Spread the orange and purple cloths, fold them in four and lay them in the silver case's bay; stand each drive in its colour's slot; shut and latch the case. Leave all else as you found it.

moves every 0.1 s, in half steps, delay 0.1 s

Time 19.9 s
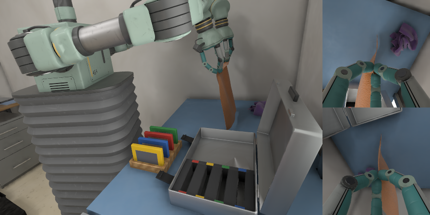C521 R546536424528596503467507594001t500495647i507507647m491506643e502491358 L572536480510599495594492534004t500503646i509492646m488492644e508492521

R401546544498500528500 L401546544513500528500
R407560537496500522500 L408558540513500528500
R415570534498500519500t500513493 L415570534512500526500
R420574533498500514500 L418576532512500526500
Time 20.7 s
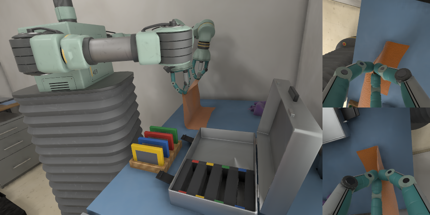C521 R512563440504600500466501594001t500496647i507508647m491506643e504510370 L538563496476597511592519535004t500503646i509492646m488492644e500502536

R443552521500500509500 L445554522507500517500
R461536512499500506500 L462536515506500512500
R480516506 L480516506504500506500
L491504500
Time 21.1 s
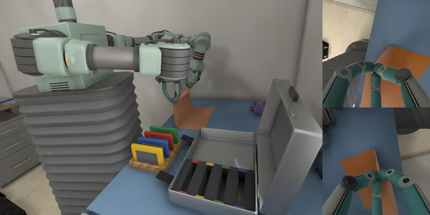C521 R506570443500600500466501594001t500496647i507508647m491506643e503517373 L531570499470594514590524536004t500503646i509492646m488492644e498507539

R496498498
hold
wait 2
R511504492 L512502494498500495500
R527512486 L525510490496500489500
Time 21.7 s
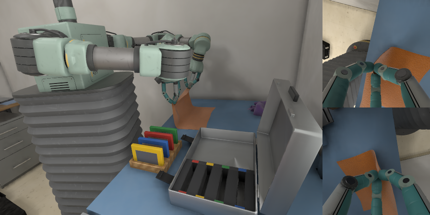C521 R506570443500600500466501594001t500496647i507508647m491506643e503518373 L532570499470594514591523535004t500503646i509492646m488492644e498507538

R550526480500498500500 L546526482493498483500
R566538474 L562538477491498478500
R575554469 L570552474491498473500
R572564470500498500500 L568562475491498473500
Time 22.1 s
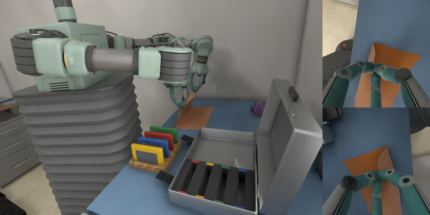C521 R517577438500600499465500594001t500496647i507508647m491506643e503520370 L543577494482598508592514535004t500503646i509492646m488492644e500512535

R563570475 L559568479490498475500
R553568477 L551568482490498480500
R543564481 L538562485493498483500
R532554484501498498500 L530552488495500487500t500489494
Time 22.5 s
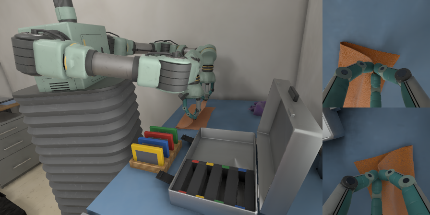C521 R529592434499600499464500593001t500496647i507508647m491506643e501527370 L555592490496600501593503536004t500503646i509492646m488492644e501522532

R521540488 L520538492496500489500
R512526493 L512524494
R504512495 L504510497
hold
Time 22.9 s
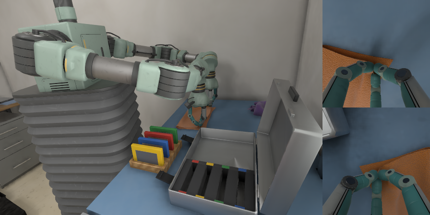C521 R532597433500600500463500593001t500496647i507508647m491506643e500530370 L557597489499600500593501536004t500503646i509492646m488492644e501526530

L498498499501500498500
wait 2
Rt500510494i487489492m504497498 Lt500491495i488509493m507505496
Rt500500497i496494496m499500501 Lt500501498i496505496m502502499
Rt500489499i506500499m493503503 Lt500513500i505500499m497499501
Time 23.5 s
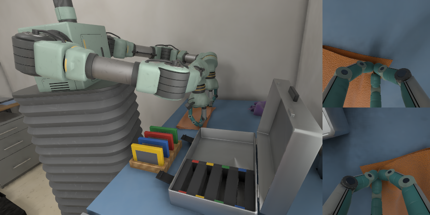C521 R532597433500600500463500593001t500495647i507508647m491506643e500530370 L557597489500600500593500536004t500503646i509492646m488492644e500526530

Rt500485499i510503499m492504503 Lt500516500i508498500m495498502
Rt500486500i511504500m492504503 L496496498t500516501i509496501m494498503
Rt500492501i507504501m496502502 Lt500508500i506497501m496499501
Rt500498501m498501501 Lt500502500
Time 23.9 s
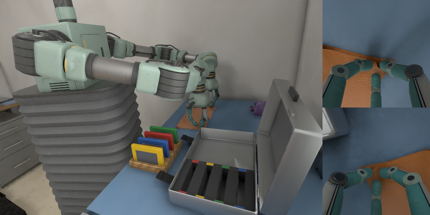C521 R532597433500600500463500593022t500480646i516509646m483510647e500530370 L557597489500600500593500536023t500520647i517491646m483490647e500526530

hold
Rt500501500
Li499500500
Lm501500500
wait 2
R498494499t500494500i505503500m495503500 L493484497t500506500i505497500m495497500
R498490499 L486472491500496500500
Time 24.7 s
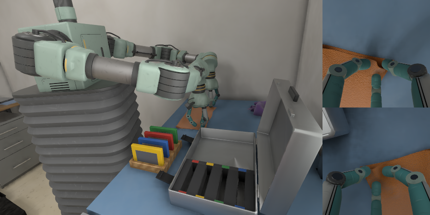C521 R532597433500600500463500593029t500477647i519511647m481511647e500530370 L557595489500600500593500536028t500523646i519489646m481489646e500526530

R498480499i504502500 L466460479499492497500
R496474498 L441460465497486496500
R499470497500504500500 L412468451498480495500
R499472497500508500500 L395478441498474495500
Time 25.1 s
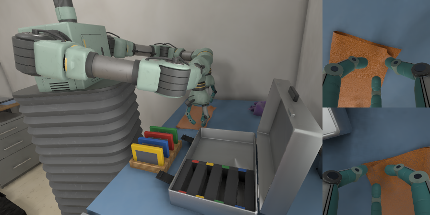C521 R532592433500600500465500594036t500474647i522513647m478513647e501528370 L545589482503600499589498546035t500526646i522487646m478487646e497524535

R503474499500518500500 L387486435496472494500
R506476501500524500500 L388488433495472496500
R508482502500526500500 L389490431495474496500
R506486501500522500500 L395490427495476496500
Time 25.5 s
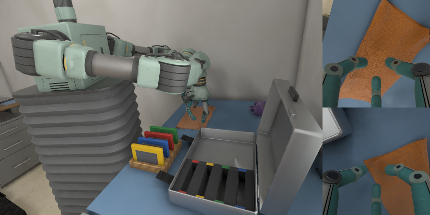C521 R533589433500600500477500597036t500474647i522513647m478513647e502526370 L527588472507600498581496559036t500526646i522487646m478487646e495528537

R503492499500516500500 L404494418495480497500
L421496406496486498500
L444500400
L471502399e550512409
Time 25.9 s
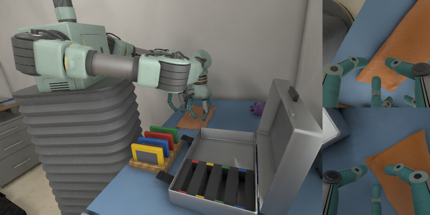C521 R534588433500600499484501599036t500474647i522513647m478513647e502526371 L511587455509600496574496567036t500526646i522487646m478487646e500533527

L494502420e541500424
L506498445
L507498472
hold
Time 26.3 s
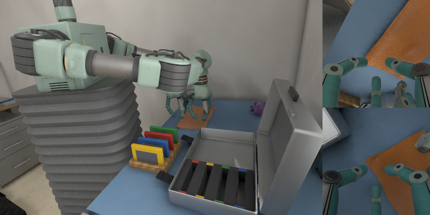C521 R534588433500600499484500599036t500474647i522513647m478513647e502526371 L511588443509600496574496567036t500526646i522487646m478487646e506533515

hold
R498496499
hold
hold
hold
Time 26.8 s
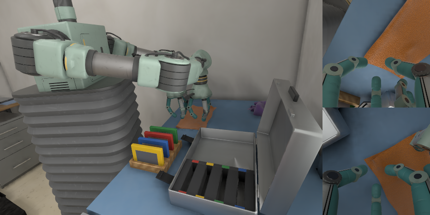C521 R534588433500600499484501599036t500474647i522513647m478513647e502525371 L511588443509600496574496567036t500526646i522487646m478487646e506533515

L498498499
L500498500
hold
L499498497
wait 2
R498508499502502501500 L496508498502500501500
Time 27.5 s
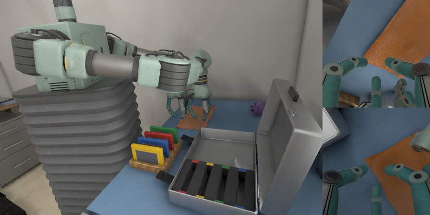C521 R534588433500600499484501599036t500474647i522513647m478513647e502525371 L512588443509600496574496567036t500526646i522487646m478487646e506534515

R498520499 L496520498503502504500e502502496
R500536500503504504500 L495536496504504506500e502504492
R500542500502504505500 L498542495504504506500e501510489
R500540500502504505500 L496542494e497518492
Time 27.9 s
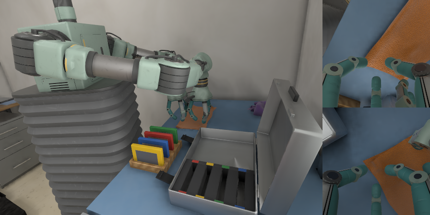C521 R534593434498600501486499599036t500474647i522513647m477513647e501530372 L511593443506600498575497566036t500526646i522487646m478487646e506534514

R497532501 L497534496501502503500
R497522501 L496522498
R498512499500500500500 L498512499
R498504499
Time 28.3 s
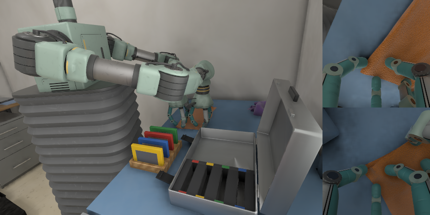C521 R535599434496600501487498599035t500474647i522513647m478513647e500533374 L511599443504600498576498565036t500526646i522487646m478487646e505537513

Rm499500500
Lm500500501
Li501500501
R497502496m498501501 Lm500499501
Rt500506500i495497500m503499501 Lt500495500i497502500m504502500
L498502499i496502500
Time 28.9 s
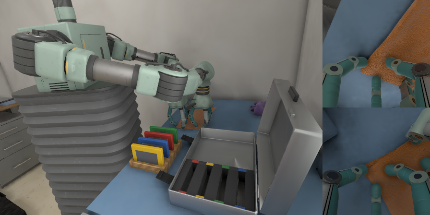C521 R535599434497600501487498599035t500474647i522513647m478512646e500533374 L511599443504600498576498565035t500526646i522487646m478488646e505537513

Rt500506500m503498501 Lm504502500
Rt500506500i495497500m503498501 Lt500495500i496502500m504502500
Rt500506500i495497500m503498501 Lt500495500i496502500
Rt500506500i495497500m503498501 Lm503502500
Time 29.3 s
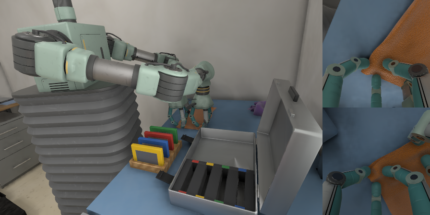C521 R535599434497600501487498599022t500482647i517510647m483510646e500533374 L511600443504600498576498565025t500520647i518490646m483490646e505537513

Rt500506500i495497500m504498501 Lt500495500i496502500m503502500
Rt500506499i494497499m504498500 Lt500495500i496502500m503502500
Rt500506499i494497499m504497500 Lt500495500m503502500
Rt500506499i494496499m504497500 Lt500495500i496502500m504502500
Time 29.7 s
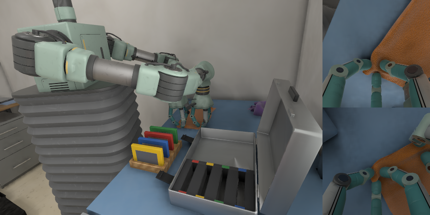C521 R535599434496600501487498599012t500488647i513507648m487508647e500533374 L511600442505600498576498565016t500515647i514492646m485492646e505537513

Rt500506500i494496499m500499500 Lt500495500i496502500
Rt500506500i493496499 Lt500495500i496502500m504502500
Rt500506500i498499499 Lt500498500i496503500m504502500
Rt500507499i498499498 Lt500500499i495503500m505502500
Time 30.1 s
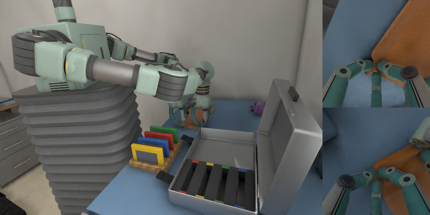C521 R534599434496600502487498599007t500493648i511506649m487508647e500533374 L512599442505600498576498565009t500511647i511493647m488494647e505537513

Rt500505497i492495496m505497498 Li495503500m505502500
Rt500508495i486491493m510493495 Li494503499m504501499
Rt500512492i481488489m515490492 Li493503499m501499500
Li492503499m501499499
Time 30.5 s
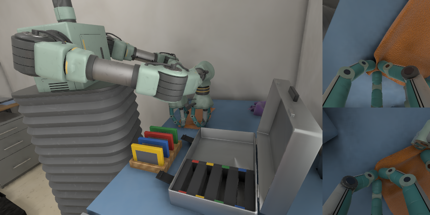C521 R534599434496600501487498599004t500495647i510506648m489508646e500533374 L511599442504600498576498565007t500513647i507497648m487495647e505537513

Lt500497499i495502497m505501498
Lt500493497i490505494m512504495
Lt500489495i486508490m517507492
Lt500488494i484509489m518508490
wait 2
R500492496 L497492501
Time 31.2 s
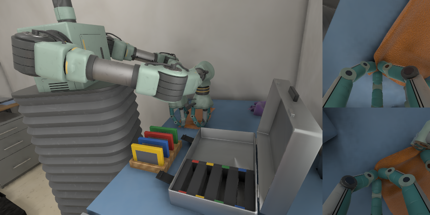C521 R534599434496600501487498599004t500495647i510506648m489508646e500533374 L511599442505600498576498565004t500511646i506496647m489497647e505537513

R500478496 L496478498
R500456496 L499456497
R500440496 L498440495i485509490
R498442495 L497442496
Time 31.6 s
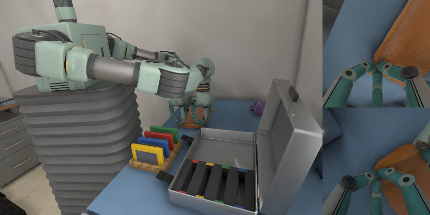C521 R535593434496600501487498599004t500495647i510506648m489507646e501529373 L512593442504600498576498565004t500511646i506496647m490497647e507533513

R498456495 L495456497
R497476496 L496476498
hold
hold
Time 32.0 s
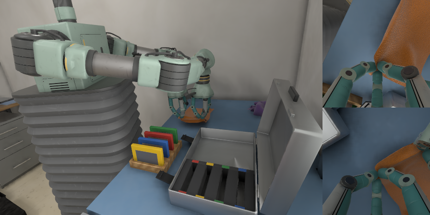C521 R535587433496600501487498599004t500495647i510506648m489507646e502525372 L511588442504600498576498565004t500511646i506496647m490497647e508530513

hold
hold
R497482496499500497500 L497482496499500497500
R496464494497500496500 L497462496497500496500
R498434490495500493500 L498430495495500493500
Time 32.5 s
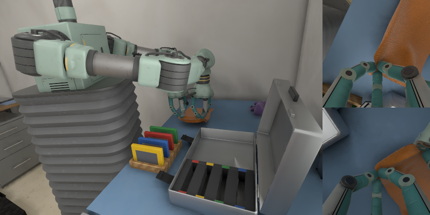C521 R535586433497600501487499599004t500495647i510506648m489507646e502523371 L511586442505600498576498565004t500511646i506496647m490497647e509529513

R499412488491500491500e510442498 L496406494491500491500
R500392487488498488500e511426501 L496388494490500489500
R499386484488498488500 L496380494488498488500
R499384484488498488500 L497378492488498488500
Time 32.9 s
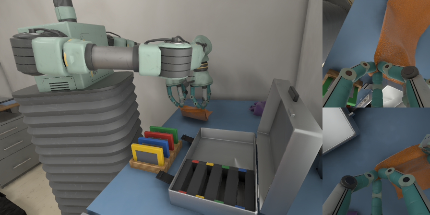C521 R535569431503600495486506599004t500495647i510506648m489507646e504510370 L512568441511599492576497565004t500511646i506496647m489497647e510518515

R501386480487500489500 L497380488487498489500
R503388470487500489500 L499384475489500490500
R506392456489500490500 L500390462491500491500
R507398439491500491500 L503396444491500491500
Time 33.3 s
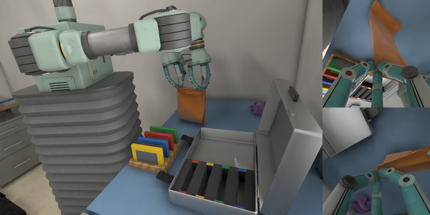C521 R536548427510599487487514598004t500495647i510506648m489508646e504493368 L512546438519597484575496566004t500511646i506496647m489497647e513505512

R509404427491500491500 L502402430492500494500
R511412417491500491500 L504412418492500494500
R509424411492500494500 L507422412494500495500
R512444401 L511444403495500496500
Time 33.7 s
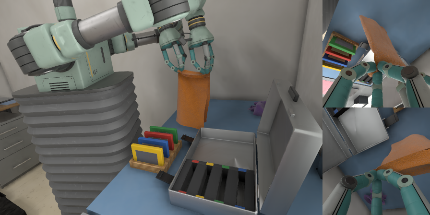C521 R538531413515597481487521597001t500495647i506504646m489508646e500479359 L514529424523595479575497566004t500511646i506496647m490497647e516494499

R512466392496500498500 L512466392
R513484384 L513484384
R515492381 L513492380498500499500
R514498383 L514498383
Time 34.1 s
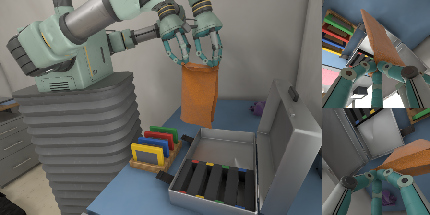C521 R540525393516597480488523597001t500495647i506504646m489508646e494475342 L516522404524594478575497566004t500511646i506496647m490497647e517488479

R513500389e472516424 L512502386
R510504401 L511508399
R510508409500500500500 L510510409500502500500
R509512420 L509512420
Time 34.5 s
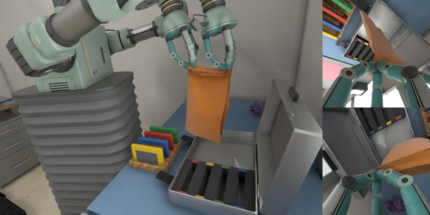C521 R543526370516597480487522597001t500495647i506504646m489508646e488478328 L519523381524594477575497566004t500511646i506496647m490497647e514488461

R510512429 L510512429500500500500
R508508446500500500500 L506510445
R504504464 L505508462
R502500483 L502504483
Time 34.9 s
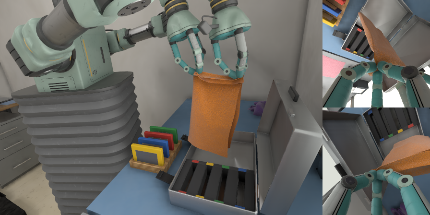C521 R544528359516597480487522597001t500496647i506504646m489508646e485480322 L520525370523595478575497566004t500511646i506496647m490497647e511488450

R499498497
hold
hold
hold
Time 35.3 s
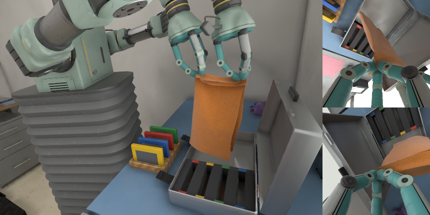C521 R545528357516597480487522597001t500495647i506504646m489508646e484480321 L521526369524595477575497566004t500511646i506496647m490497647e511488450

L497498501
hold
R497498501
R498504499502500501500 L498504499502500501500
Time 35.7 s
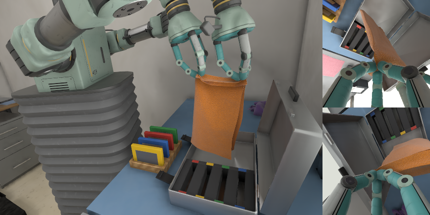C521 R545528357516597480487522597001t500495647i506504646m489508646e484480321 L521526368524595478575497566004t500511646i506496647m490497647e511489449

R498510495 L498514495
R500524487503500504500 L498530486504500502500e495528478
R499534479503500504500 L501544480503500504500
R502542481505500504500 L504554482505500504500
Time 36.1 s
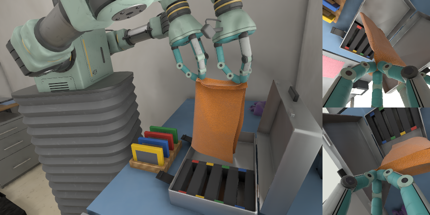C521 R545531355514597482487520597001t500495647i506504646m489508646e484483319 L521530366523595479575497566004t500511646i506496647m490497647e510492446

R506542492505500503500 L508554493
R516540523 L516548523504500502500e509518518
R524534556504500502500 L527540555504500502500
R533532584503500504500 L534534583503500504500
